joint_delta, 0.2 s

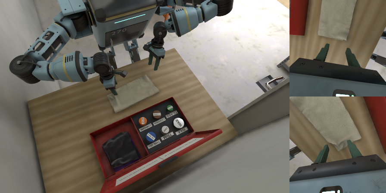R joints 108 58 -83 134 -98 83 6, 391 -198 917, 11 14 -98, 94 -34 5, 59. L joints 139 28 -115 143 67 -60 33, 343 60 921, 28 -25 -93, -96 -7 -27, 54. Torso joints 404. Base. Camera 838 -279 1690, -38 24 -89, 44 90 5

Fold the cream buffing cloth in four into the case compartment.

R505465502488502525600502 L514526493496533520459502 T499 B500500500
